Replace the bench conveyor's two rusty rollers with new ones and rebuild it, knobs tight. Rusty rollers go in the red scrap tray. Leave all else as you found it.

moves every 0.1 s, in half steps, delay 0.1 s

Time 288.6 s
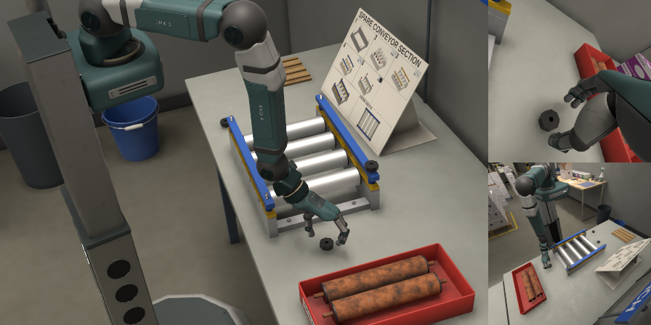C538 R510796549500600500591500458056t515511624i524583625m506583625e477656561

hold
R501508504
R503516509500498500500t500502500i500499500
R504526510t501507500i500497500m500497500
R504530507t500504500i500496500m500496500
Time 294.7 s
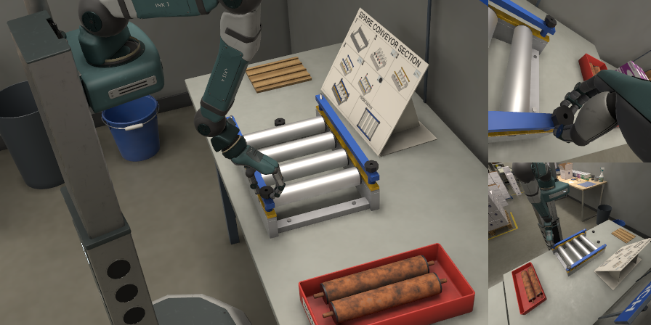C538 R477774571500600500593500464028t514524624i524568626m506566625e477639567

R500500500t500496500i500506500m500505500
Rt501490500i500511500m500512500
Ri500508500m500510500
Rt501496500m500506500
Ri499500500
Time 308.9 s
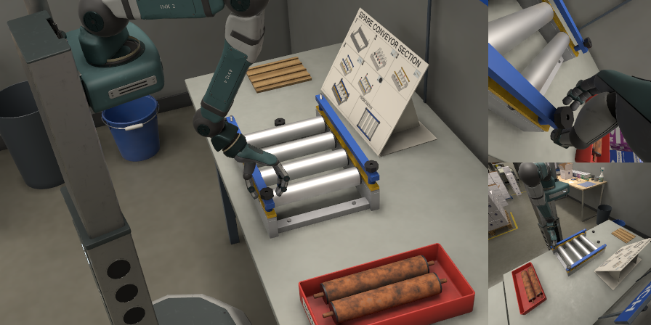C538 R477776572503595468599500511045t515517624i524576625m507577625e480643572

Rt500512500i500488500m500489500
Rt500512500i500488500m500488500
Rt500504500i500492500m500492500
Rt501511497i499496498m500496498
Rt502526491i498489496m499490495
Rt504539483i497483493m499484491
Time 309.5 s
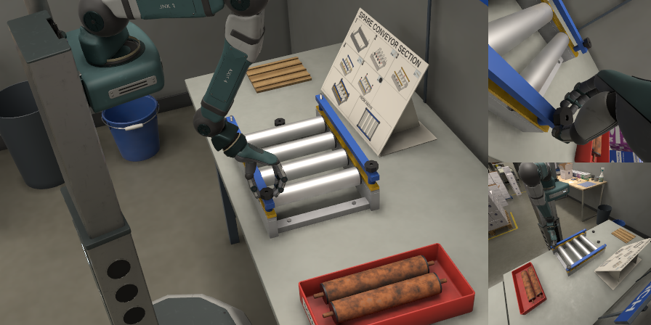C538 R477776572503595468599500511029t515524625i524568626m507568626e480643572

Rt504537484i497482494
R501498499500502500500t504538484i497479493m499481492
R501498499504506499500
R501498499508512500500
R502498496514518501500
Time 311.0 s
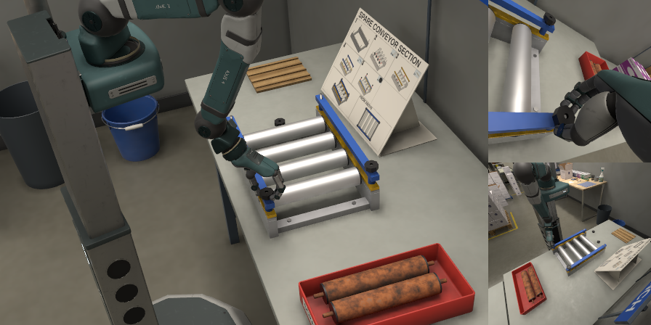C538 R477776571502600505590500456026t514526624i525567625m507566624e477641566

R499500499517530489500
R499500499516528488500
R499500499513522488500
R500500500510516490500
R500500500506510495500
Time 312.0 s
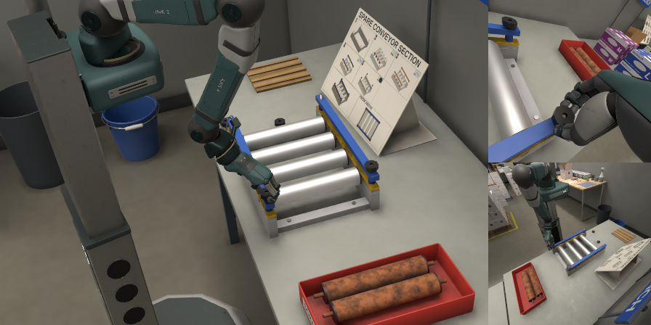C538 R476776571516597519574500433025t515526624i524567625m506565624e477645563

hold
hold
hold
R504500502499496501500t504528490i497485495m499490497
R506498503494490503500t501509498i499496499m500497499
R507498504491482505500t500499500i500501500m500501500
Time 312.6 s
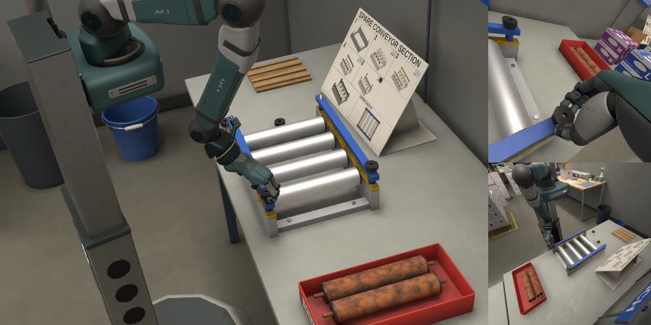C538 R477776571515597518576501435026t515525624i524567625m506565624e477644563

R505500506488476508500t500497500i501504500m501504500
R505500509484472509500t500495499i501506500m500506500
R505500509483470511500t500489500i500513500m500515501
R504500507483468511500i499508500m500514501
R503500506481468509500t500495500m500507501
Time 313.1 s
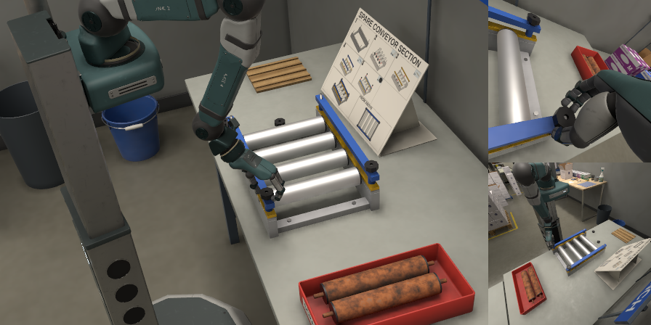C538 R477776572504600507589500454044t515517624i525577626m506576624e478641567

R501500504481470506500t500501500m500500501
R501500504481470506500t500502500
R501500504481470506500
R501500504480470505500
R500500506480470502500
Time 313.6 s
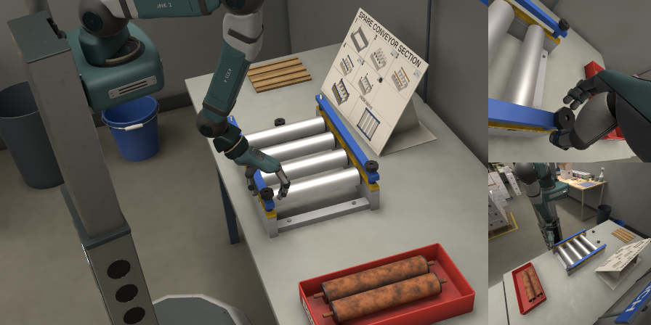C538 R478776572498599489598500482049t515515624i524579626m506579626e479641570

R500500506480470502500
R498500504480472502500
R498502504482476501500t500505500i500495500m500495500
R498502504486482499500
R500500503492488500500i500495500
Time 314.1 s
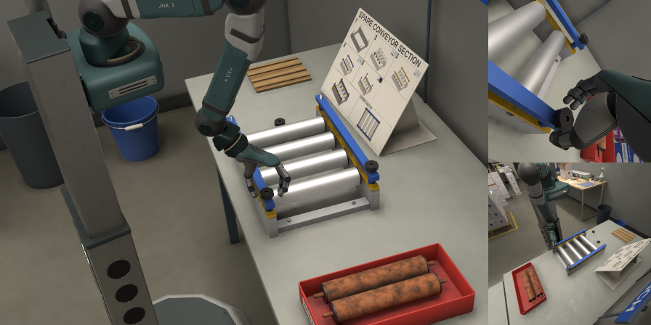C538 R477776572502596471600500508045t515517624i524576626m506576626e480643572

Rt500504499m500497499
Rt501513498i499494499m500493498
R500500500500500500500t500504499i500497499m500497499
Rt501514497i499492498m500493498
Rt503527492i499488497m500489496
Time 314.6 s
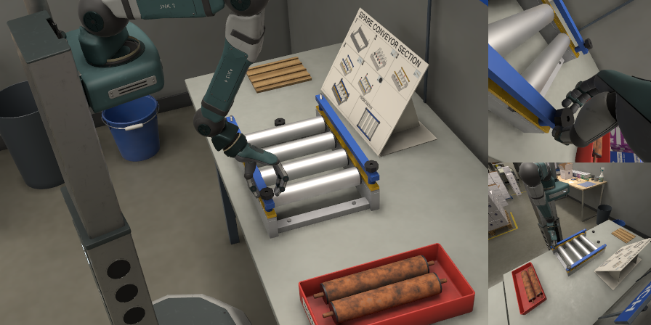C538 R477776572503595468599500511032t515523624i523570625m506570624e480643573

Rt504536486i498484495m499484494
Ri499486496
R503500497503504500500t504537485i499484495m499483494
R503498497507510499500
R503498497513516499500
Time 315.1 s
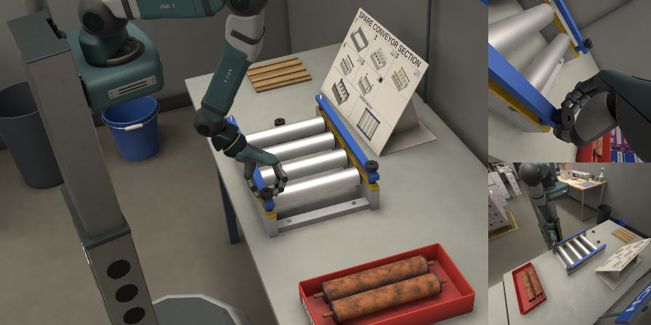C538 R477776572502595469600500509027t515525624i524566624m505567624e480643572

R504498496516522499500i497484495
R504498496520526498500
R503498494520530498500
R503498494521530497500
R503500494521532497500
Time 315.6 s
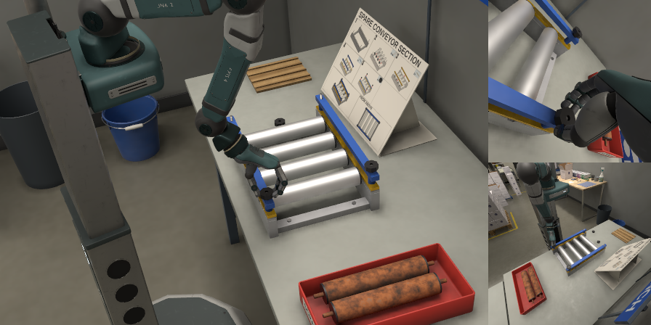C538 R477776572498599485599500487027t514525624i524566624m505567624e479641570

R503500494520532495500
R502500496519532494500
R502500496520532492500
R502500496520532492500t506536485i498483494
R500500497519530491500
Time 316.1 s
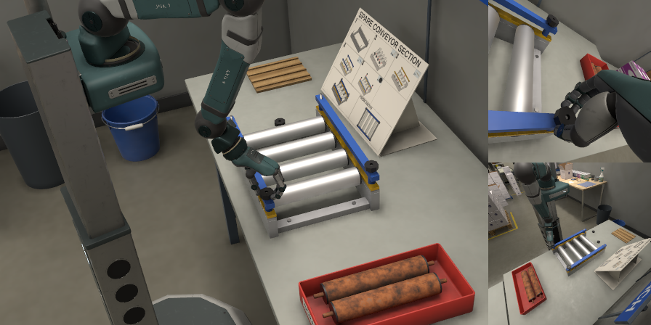C538 R477776572502600504591500459026t514525624i524566625m505567624e478641567

R500500497519530488500
R499500496517530486500
R499500499515526489500
R499500499512520492500
R501500499507514493500
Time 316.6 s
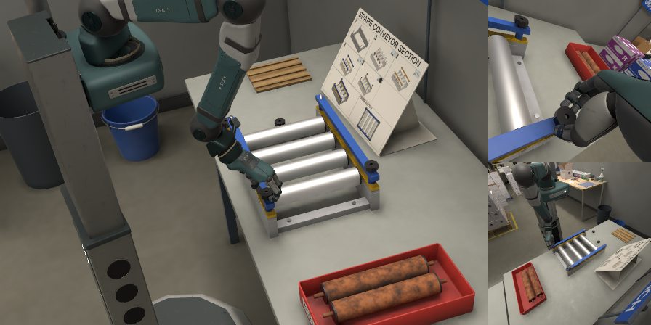C538 R477776572514598517578500437026t513525624i524566625m505566623e477644564

R500500500504508496500t507536485m500485495
hold
hold
R503500500499496501500t506528491i497487496m500489497
R504500502496490504500t502510498i499496499m500496499
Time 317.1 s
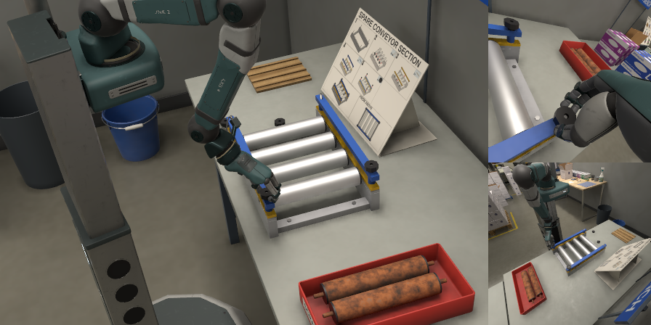C538 R477776571516597519575500434026t514525624i524566625m506566623e477645564

R504500502491484505500t499499500i500501500m500501500
R506500503487478509500t499497500i501503500m500503500
R504500504485474511500t499496499i501505500m500505500
R504500504483472511500t499490499i500512500m500513501
R504500504483470511500t500491500i499509500m500512501
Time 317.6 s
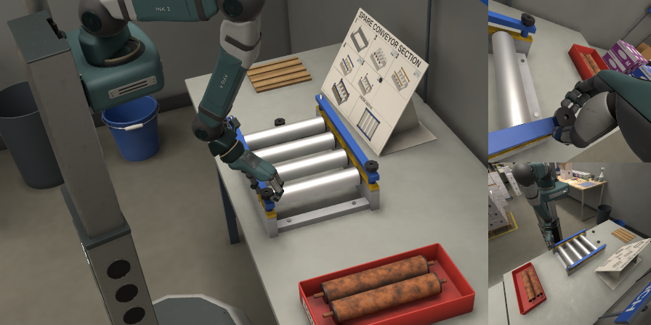C538 R477776571506599510586499450035t514521624i525570625m506570624e478642566

R501500504481470509500t501495500m501506501
R501500504481470506500t501500501
R500500506481470506500
R501500504481470506500
R501500504480470505500
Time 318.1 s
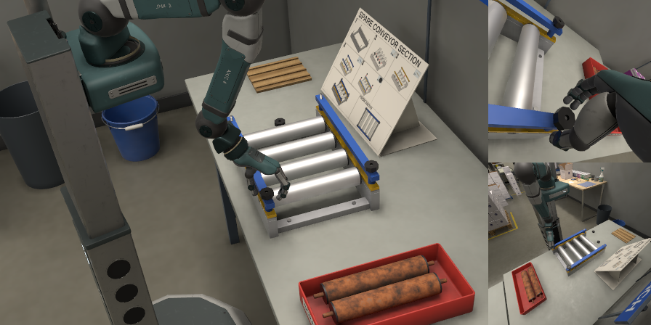C538 R477776572499600492597500476048t515515624i524578625m507578625e478640569

R500500506480470502500
R500500506480472502500
R498502504482474501500
R498502504482476501500t500505500i500496501m500496501
R498500504486482499500
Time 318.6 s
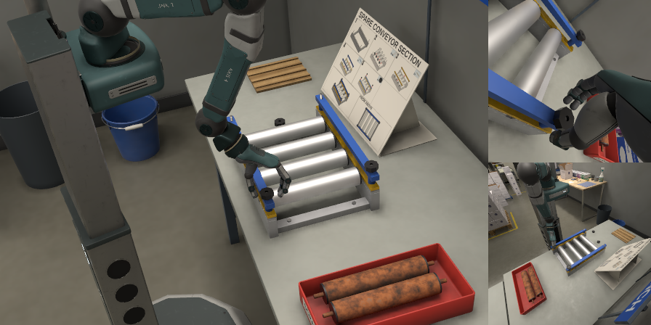C538 R477776572501596473600500503048t515515624i524578625m507578625e480643572

R500500503492488500500t500505500i500496500m500496500
R500500500496494501500t500505499
R500500500t501513498i500494499m499494498
Rt500503500i500498500m500498500
Rt501509498i500495499m500495499
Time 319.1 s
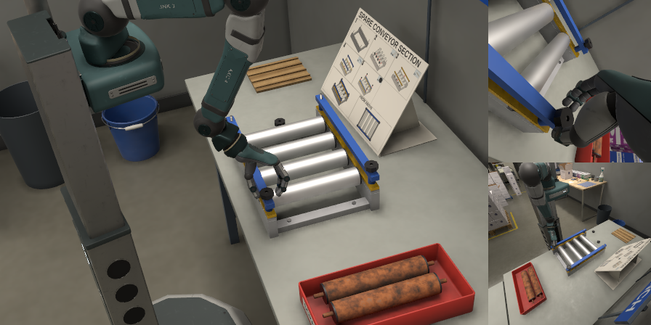C538 R477776572503595468599501511034t515523624i524571625m506571624e480643572

Rt502520495i499491498m500492498
Rt504533488i498485496m499486495
Rt504535486i498486496m499486494
Rt505537485i498484495m499483494
R504498499501504499500i498483495
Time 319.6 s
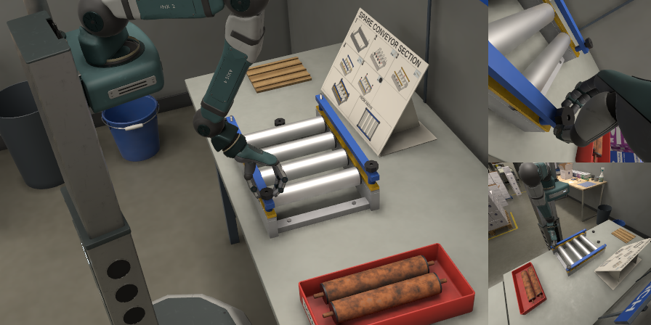C538 R477776572503595468599501511027t514526624i523567624m506568624e480643572

R506498497507510499500
R504498496513518499500
R504498496516522499500t506538484
R506498495518526499500
R504498493521530499500
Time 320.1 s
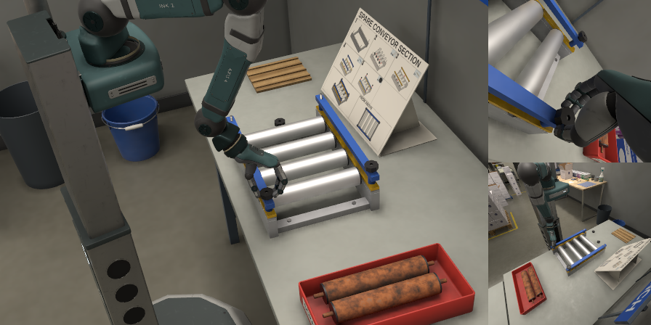C538 R477776572499598479600500495026t513525624i523566624m505567624e479641571

R503498494521532497500
R503498494520532495500
R503498494520532495500
R503500494520532492500
R502500493519532491500
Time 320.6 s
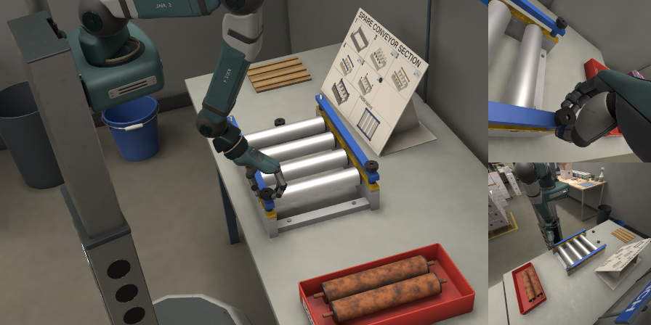C538 R477776572500600499594500467026t511525624i523566625m505567624e478641568

R502500493519532491500
R500500494519532491500t510537484m500485494
R500500494520532489500
R500500494519530488500
R499500496516526488500
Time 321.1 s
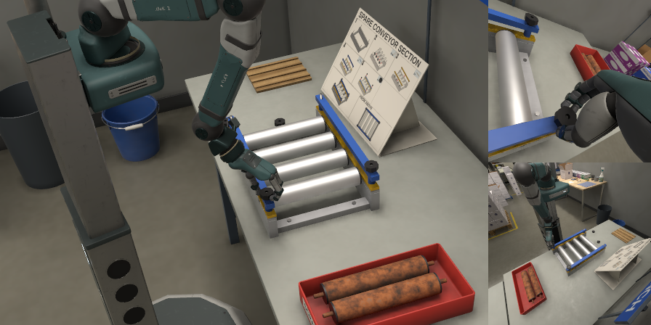C538 R477776572510598514582500443025t510526623i523566625m506567624e478643565

R500500494513520491500t513537484
R500500494509516495500
hold
R503500497503504497500
hold
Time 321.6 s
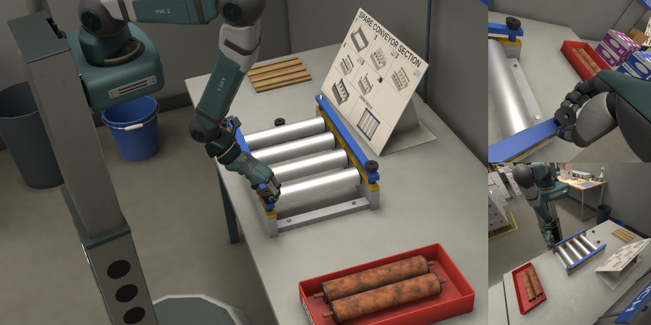C538 R477776572516597519576500434025t510526623i523566625m506567624e477645564

hold
R500500500500500500500t514537484i498483494
hold
hold
hold
R500500500500500500500t515537484
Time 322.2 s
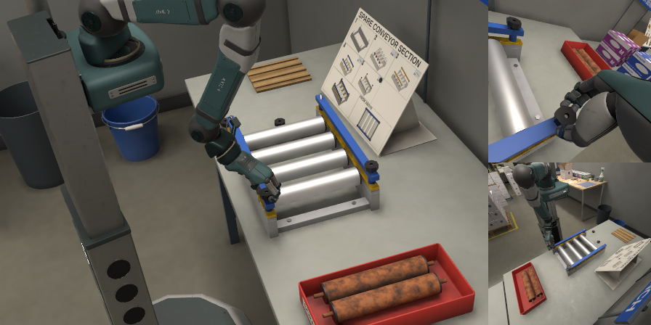C538 R477776572516597518576500435025t511526623i524566625m506567624e477645564

hold
hold
hold
R503500500500500500500t511527491i497487496m499489496
R504500499499496501500t503508498i499496499m500496499
R504500499493488504500t500499500i500501500m500501500
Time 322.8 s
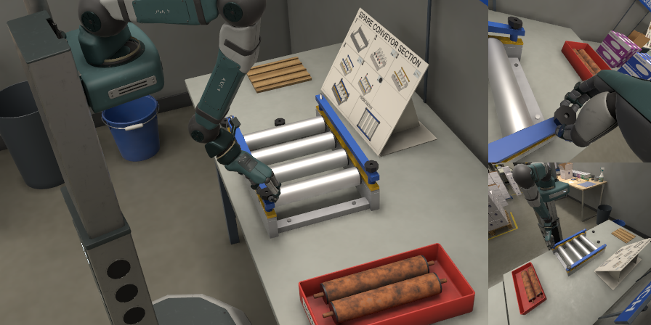C538 R477776572514597517577500437026t512526624i524566625m506567624e477644564

R504500499488482508500t500497500i501504500m500503500
R504500499484476509500t500495500i500506500m500506500
R503500500483472511500t502489500i500512500m500514501
R503500503483472511500t503490500i499508500m500509501
R501500504483472508500t503494500m500504501
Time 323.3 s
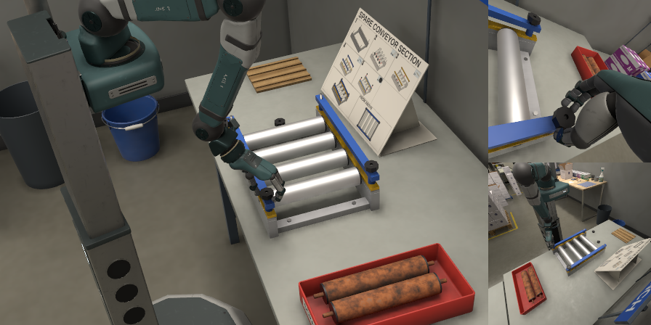C538 R477776571504600506589499455044t512517624i524575625m506577624e478641566

R500500506481470506500t502500500
R500500506481470506500
R501500504481470506500
R501500504480470505500
R500500506480470502500
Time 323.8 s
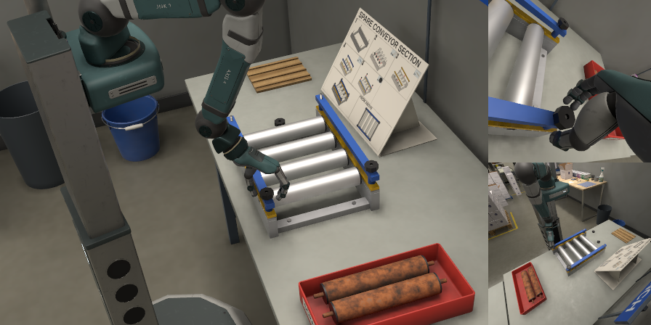C538 R477776571499599488598499481048t515515624i524578625m506578625e479641569

R500500506480472502500m500501500
R498500504482474501500
R498502504483476499500t500505500i500496500m500496500
R500502503486482499500
R501500501492488500500i500496500
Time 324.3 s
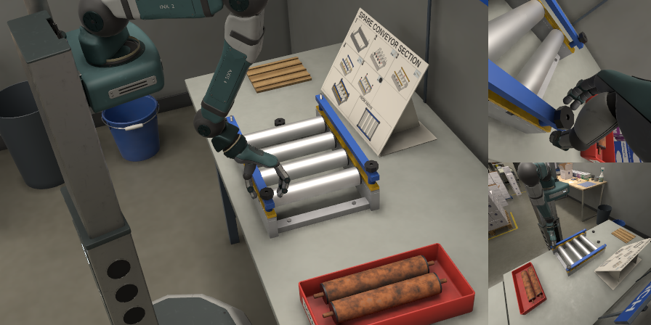C538 R477776572503596471600499506045t515517624i524576625m506576625e480644572

Rt500503500
Rt501514498i499493499m500494499
R499500501500500500500t500503500i500499500m500498500
R500500500t501514497i499494499m500493498
Rt503525492i499489497m500489496
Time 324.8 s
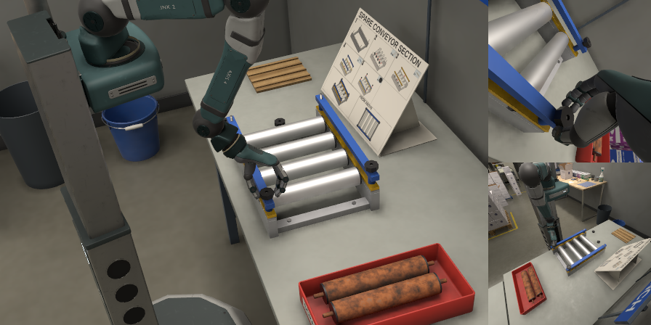C538 R477776572504595468599499510033t515522624i523570625m506571625e480644572

Rt504535487i498484495m500485494
Ri499486496
Rt504536486i498483496m500485495
hold
R504498499503504500500t504536485i498483495
R504500499507510499500t504537485m499485494
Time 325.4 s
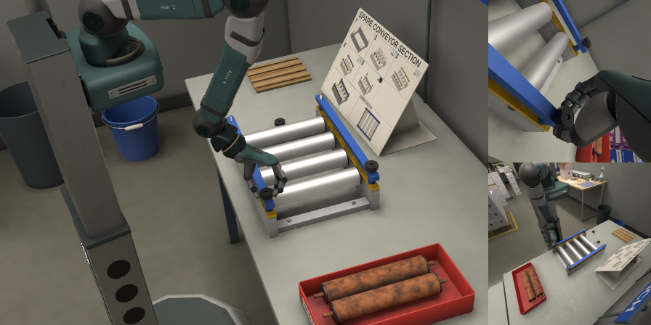C538 R477776572503595469600499509027t515524624i523566625m507566624e480644572

R503500497513516499500
R504498496517522501500
R503498494518526499500
R504500493520530498500
R503500492521530497500
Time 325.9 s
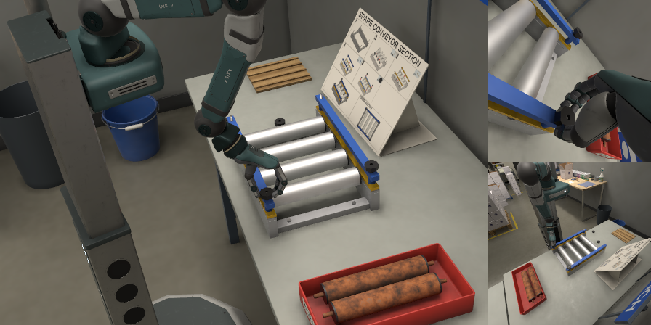C538 R477776572499599484599499488026t511525624i524565625m507567624e479642570

R503498492521532497500t509537485i498486495
R502498490520532495500
R500500489520532492500t513537485
R499500490520534492500
R499500490520534492500
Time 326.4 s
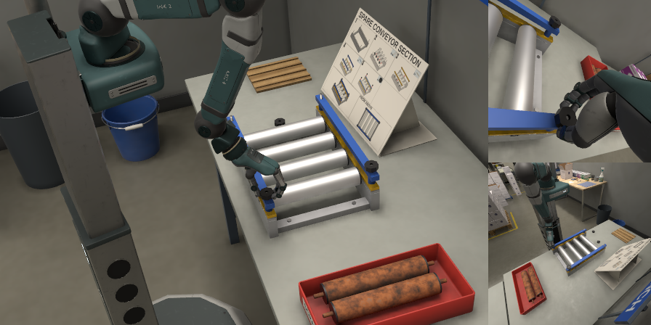C538 R477776572502600502592499461025t509525623i525564624m507567623e478642567

R499500490519532491500t514537484
R497500491519532488500
R497500491519532488500t515537484m498484494
R496500490517528489500
R497500491512522492500t516536485i496486495m498483494
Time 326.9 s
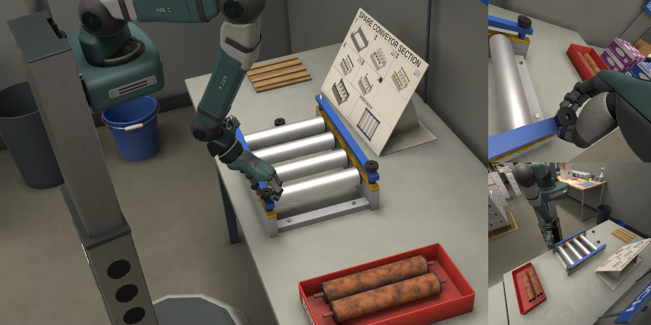C538 R477776572514598516579499439025t509526623i525564625m507568624e478644565

R497500491509516495500
R497500491506512497500t517536484
hold
R499500493501504499500
hold
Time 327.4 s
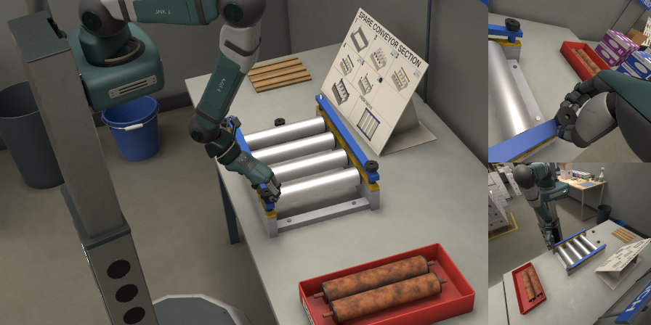C538 R477776572517597519575499434025t512526623i524565625m506568624e477645564

R499500499500500500500
Rt516537484i497484494
R499500496
hold
R500500500500500500500
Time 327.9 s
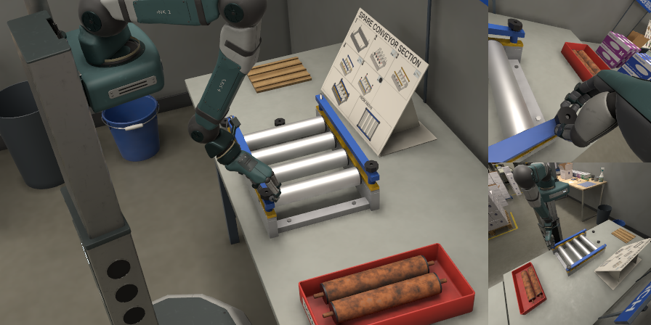C538 R477776572517597518576499435025t514527623i523565625m506568624e478645565

hold
hold
hold
Rt513534486i498485494m500483494
R499500493504508499500t507517496i499493498m500492498
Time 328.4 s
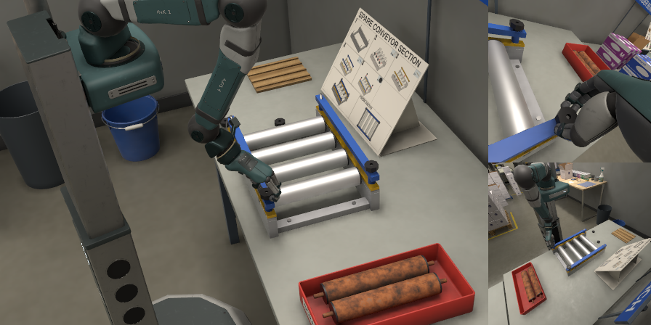C538 R477776572516597518577498436025t515527623i523565625m506568624e478646565

R498498489504512499500t500499500i500501500m500500501
R497484491504508499500t500498500i500503500m499502500
R499468496t500501499i499501500m499501500
R500460511500496500500t500500499i499501500m500502499
R505462531499486501500t500495499i500505500m500506500
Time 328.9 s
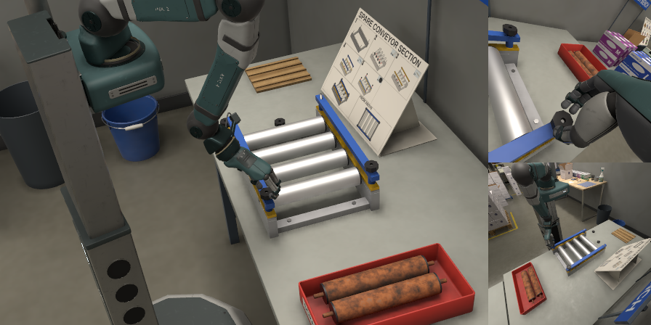C538 R477770572518597519575499434029t514525623i523567625m505570624e477640565

R509468554497478503500t500485501i501515500m501515501
R512474568497470503500t501487501m501511501
R511480577496466501500m501507501
R508484580496466501500i500504500
R506490571497470503500
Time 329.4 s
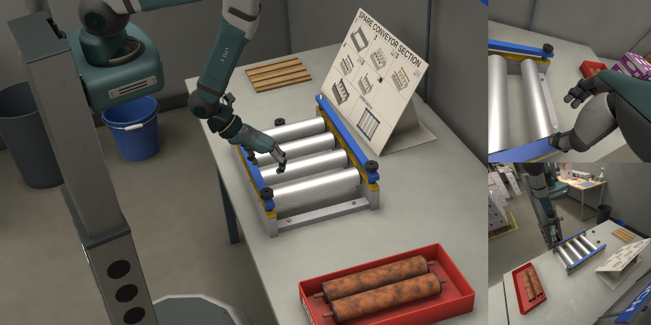C538 R479764590510598519590499457057t515511624i524582625m506582625e480632583

R502494558497476503500
R501498543499482501500
R500500533500486500500
R500500538499484499500
R500500552497478500500
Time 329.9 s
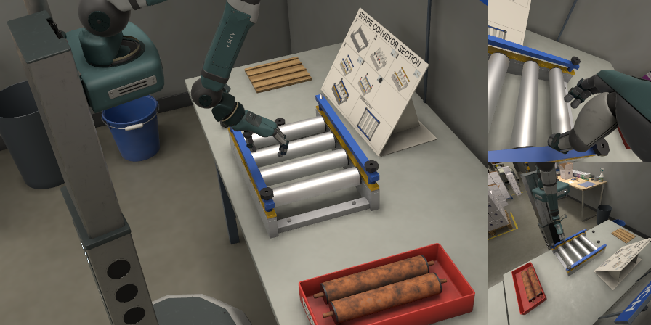C538 R479763601506598518597499474058t515510624i524583625m506583625e481631595

R498500565496472501500
R497500571496470501500
R496498564497474500500
R497498552497478500500
R497500541497484500500
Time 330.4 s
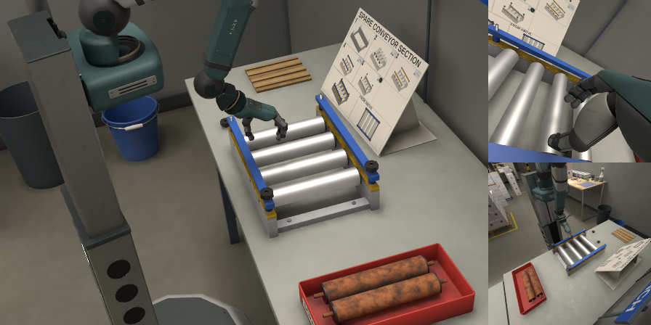C538 R478763617502599515600499499058t515510624i524583625m506583625e479629612

R496500534500486500500
R494500544499482499500
R494500558497476500500
R490500569497472500500
R487500575497470500500
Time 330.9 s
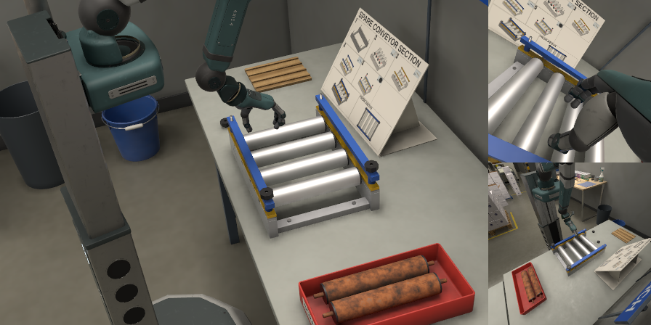C538 R477763631499599513598498519058t515510624i524583625m506583625e475628624

R486498565497474500500
R490498551497480500500
R491500541499484499500
R492500538500486500500
R485500552497480500500
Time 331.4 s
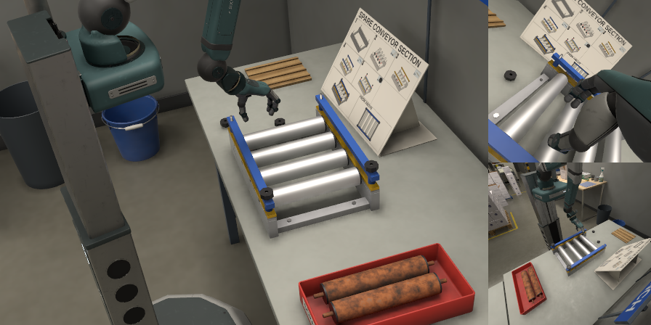C538 R474763644498600510593499537058t515510624i524583625m506583625e469626636

R481500567497474500500
R476500577496472498500
R475498578497470497500
R478498564499476499500
R480500549499484499500
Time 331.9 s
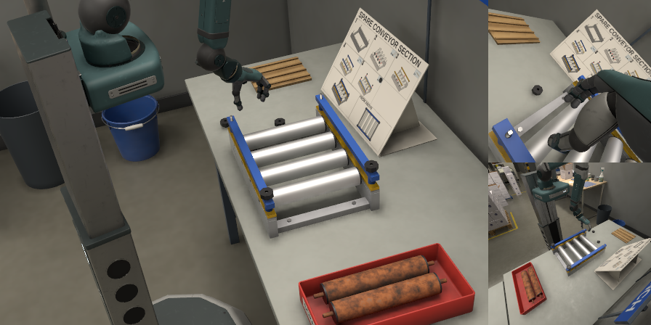C538 R468763662497600506581499559058t515510624i524583625m506583625e459624649

R482502542500486500500
R480506543499484499500
R473520556499478499500
R464536569497474500500
R459554574496474498500
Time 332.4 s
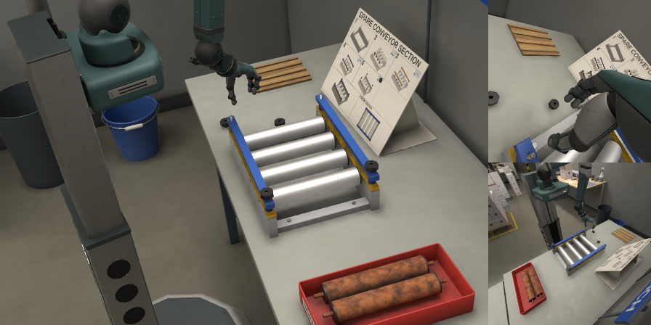C538 R462767676498600503569499573058t515510624i524583625m506583625e452627658

R458568572499474499500
R458576566500476497500
R460580559500478497500
R461578552499482499500
R466570545499484499500
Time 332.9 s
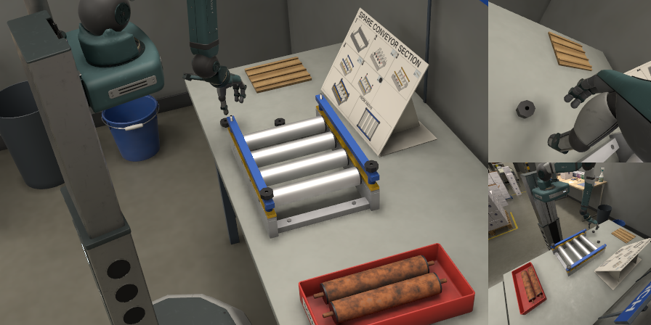C538 R451788693499600500551500586058t515510624i524583625m506583625e442647670

R475554534500488497500
R482536522501492499500
R490518512
hold
R499498501500500500500
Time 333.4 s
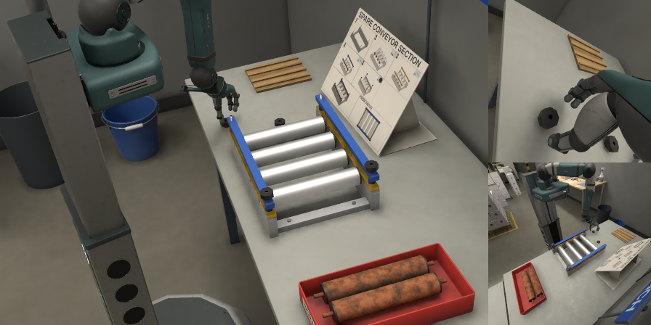C538 R447797699500600500545500589058t515510624i524583625m506583625e438656673

R500498500
R500500500
R494506503
R490514507500498500500t500502500i500499500
R488524508500498500500t500508500i500497500m500497500
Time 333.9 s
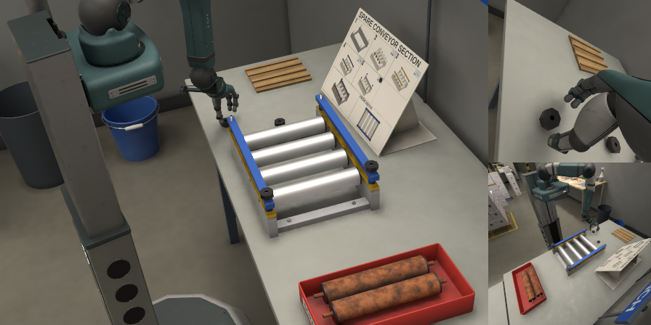C538 R446798699500600500545500589057t515510624i524583625m506583625e437657673

R490530507500498500500t500505500i500496500m500496500
R494528503t500506500m500497500
R497522500t500500501i500498500m500498500
R500512500500500500500t500507500i500497500m500497500
Rt500499500i500499500m500499500
